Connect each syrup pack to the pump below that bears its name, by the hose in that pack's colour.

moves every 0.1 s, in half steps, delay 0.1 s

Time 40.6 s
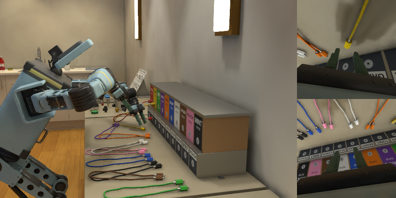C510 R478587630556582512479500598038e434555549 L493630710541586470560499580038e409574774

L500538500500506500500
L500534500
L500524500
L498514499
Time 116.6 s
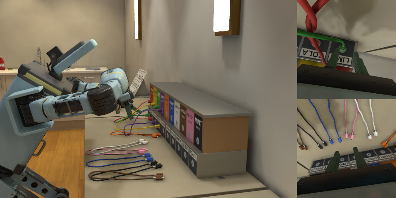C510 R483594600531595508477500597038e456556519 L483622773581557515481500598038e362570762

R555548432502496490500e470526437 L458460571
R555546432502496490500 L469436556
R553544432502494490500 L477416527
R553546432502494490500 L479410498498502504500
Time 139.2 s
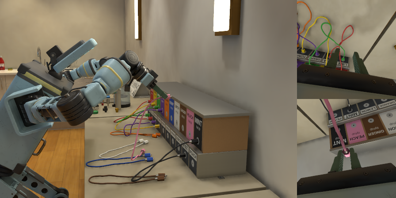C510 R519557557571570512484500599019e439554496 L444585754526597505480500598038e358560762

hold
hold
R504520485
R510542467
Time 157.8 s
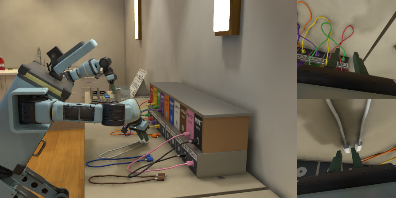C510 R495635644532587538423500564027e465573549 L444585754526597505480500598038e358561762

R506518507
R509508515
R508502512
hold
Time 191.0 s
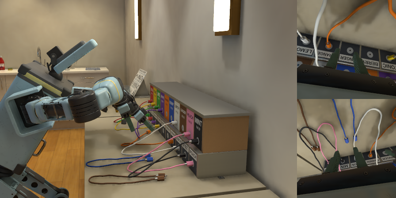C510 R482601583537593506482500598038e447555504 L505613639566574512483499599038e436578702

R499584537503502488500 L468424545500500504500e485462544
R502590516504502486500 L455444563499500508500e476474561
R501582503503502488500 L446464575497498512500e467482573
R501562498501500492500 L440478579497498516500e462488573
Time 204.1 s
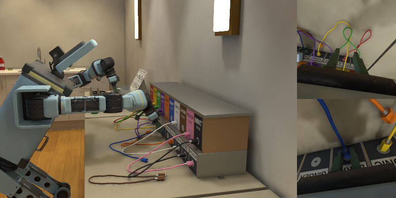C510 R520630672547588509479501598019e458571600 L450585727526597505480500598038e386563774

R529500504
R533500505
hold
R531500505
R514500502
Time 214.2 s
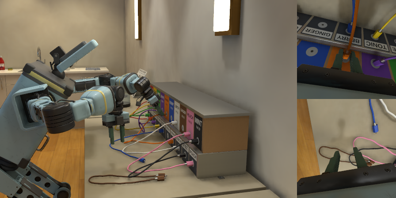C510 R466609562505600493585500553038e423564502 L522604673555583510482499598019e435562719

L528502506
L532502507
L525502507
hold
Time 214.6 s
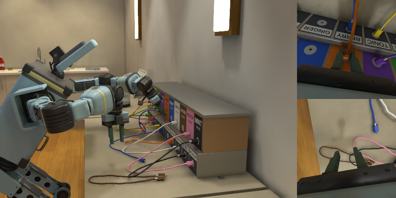C510 R466609563505600493585499553038e423564502 L524603673552584511482499598019e436562715

hold
L528502506
L530502506
L532502507
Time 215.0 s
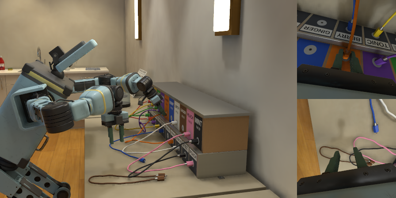C510 R466609563505600493585499553038e423564502 L524603673552585511482499598019e436562715

L528502506
L512502503
L496502498
L494500498e494492519
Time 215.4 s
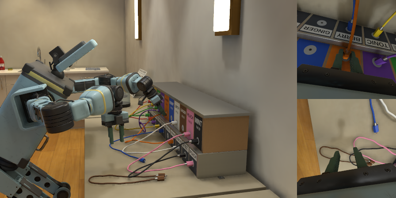C510 R466609562505600493585500553038e423564502 L524604673552584511482499598019e436562716

L494500498
hold
hold
L494500498499500502519
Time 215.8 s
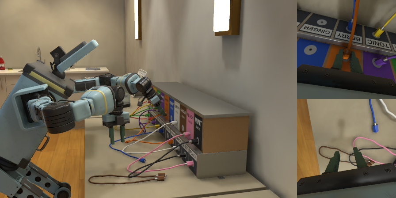C510 R467609562505600493585500553038e423564502 L524604673555583511482499598019e435561718

hold
hold
hold
hold
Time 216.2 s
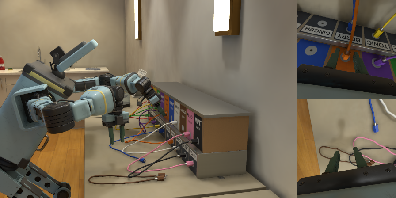C510 R466609562505600493585500553038e423564502 L523604673554583510482499598038e435561718

hold
hold
R491508492496510498500 L486476496
R481516483494520498500 L468452497
R471522477493528497500 L443438510
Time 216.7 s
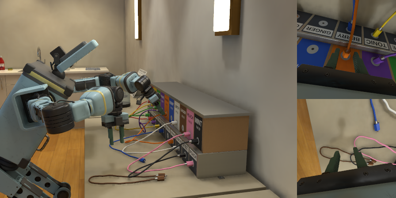C510 R464611561505599490589500546038e421564501 L520599673555583510482500598038e434559720

R467526471491534496492 L425442528500500504500
R463528469490538498500 L419456548499500508500
R463530469490538498500 L417474562497498512500e456480581
R465530470488536497500 L415488570498498514500e453486580
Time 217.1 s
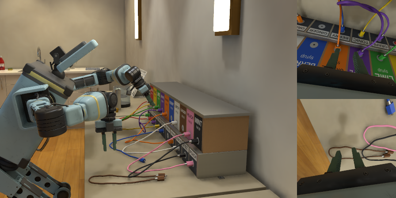C510 R458616555504598483597500524030e417566498 L505590680552585510482500598038e429554731

R463528469487536499500 L416492573498500514500e445494581
R463528469489538500500 L416496575498500514500e443498576
R463528469488538502500 L416494575498498514500
R465530470488536502500 L417494575496498514500
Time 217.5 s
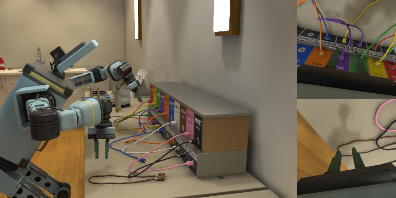C510 R449623547498596473600500492030e411569496 L485587698542590509481499598038e415552753

R465528470490534502500 L417496575496498515500
R470524474492530503500 L416496575497500516500
R476518481493524501500 L416494575498500514500e424504554
R488510488496514500500 L417494575498498514500e420502550
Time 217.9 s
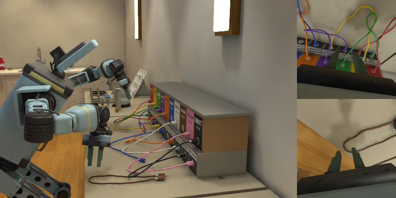C510 R442628542490594468595500470030e407570494 L467586714532594507481500598038e399554766

L418494574496498514500e417506545
L430496561498500510500
L447496547
L472498525
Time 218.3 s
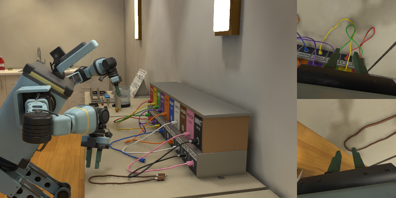C510 R441629541489594468595500468030e406570494 L452585728526596505480500598038e383556774

L492500509
hold
hold
hold
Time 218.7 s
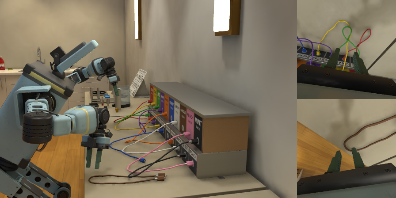C510 R442629541489594468595500468030e407570494 L450585729526596505480500598038e382556775

hold
R499504502500508500490
R501508503500518500500
R502510501499526502500
R500508500499532502500
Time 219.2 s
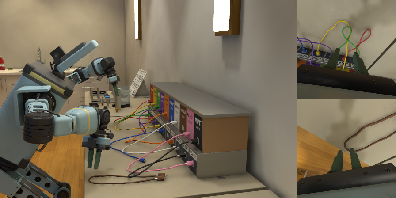C510 R442630541485594469590500457020e408571495 L451585729526597505480500598038e382556775

R499508502500534500500
R499508502500534500500
R500508500500534500500
R500508500500534500500
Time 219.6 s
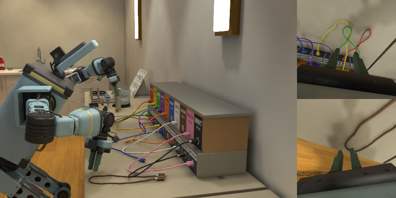C510 R442632542477594474576500435020e408571495 L451585729526597505480500598038e382556775

R500510500500534500500
R500514500500532500500
R500526500500520500500
R500536500
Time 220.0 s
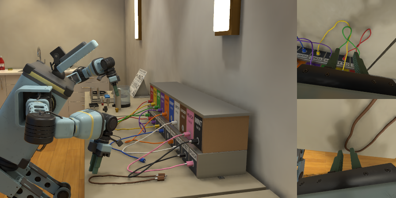C510 R442636542472594479560500420020e408571495 L451585729526597505480500598038e382556775

R500524500
R499508502
R500502500500500500480
hold
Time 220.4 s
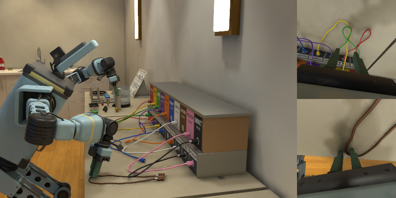C510 R441639542472594479560500420020e409572495 L450585729526596505480500598038e382556775

L500500500
R499502502
hold
hold
R498500525e519496506
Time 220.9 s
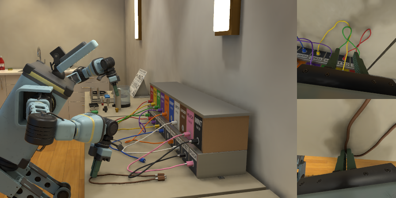C510 R442639542472594479560500420005e409572495 L450585729526597505480500598038e382556775

R495496552e539494515
R495494576e561494526
R494492589500502500500
R492492595500504500500
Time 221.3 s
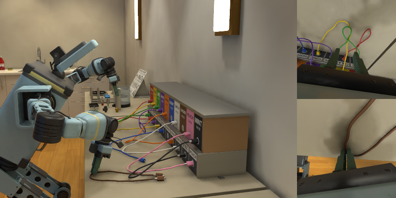C510 R441638554472594479560500420005e422571501 L450585729526597505480500598038e382556775

R490494594502506501500
R490496594502506501500
R489496596502506501500
R489498596500506500500e572504575
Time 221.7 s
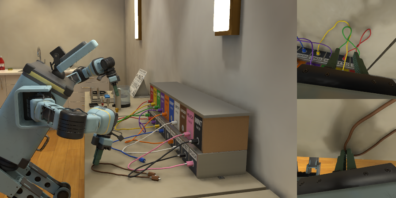C510 R439637575471594480557500418005e438572514 L450585729526597506480500598038e382556775

R487502595500506500500e568502579
R487504595502506501500e560504578
R488502593502506501500
R487502595500506500500
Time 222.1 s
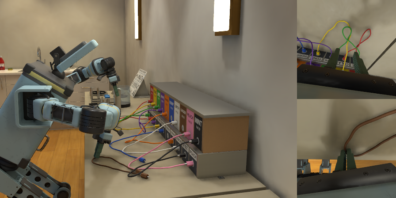C510 R436637596470594481553500415005e452573532 L450585729526597506480500598038e382556775

R486502594500506500500
R486502594
R487502595502504501500
R487504595502506501500e522504590
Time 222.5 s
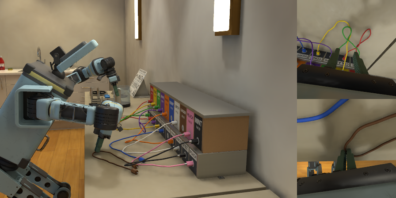C510 R434637614470594482550500413005e459576548 L450585729526597506480500598038e382556775

R486504592501506498500
R486502592501504498500
R487502590502504501500
R490502579
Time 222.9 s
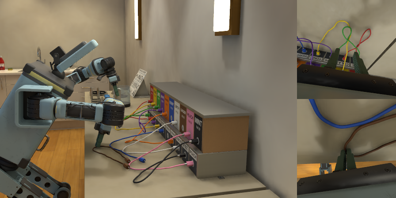C510 R431638634469594483546500411005e463577568 L450585729526597505480500598038e382556775

R492502560
R495502533
hold
hold
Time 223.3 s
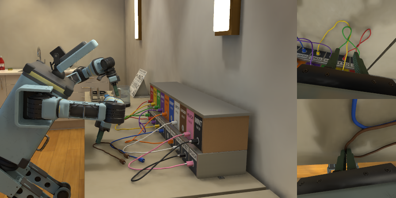C510 R429638648469594484545500411005e462578581 L450585729526597505480500598038e382556775

hold
R500500500500500500519
hold
hold
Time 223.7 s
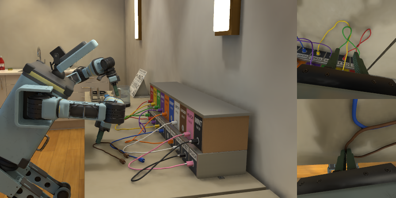C510 R429638647469594485545500411011e462578581 L450585729526597505480500598038e382556775

hold
hold
hold
R514488497500490500500
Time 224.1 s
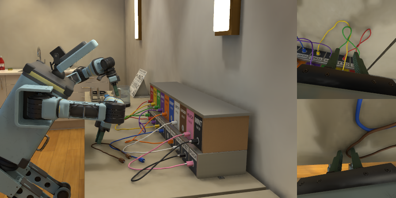C510 R429638647469594485545500411024e462578581 L450585729526597505480500598038e382556775

R530474496497480501500
R544464495497472501500
R553458492498466504508
R556454491498464504500
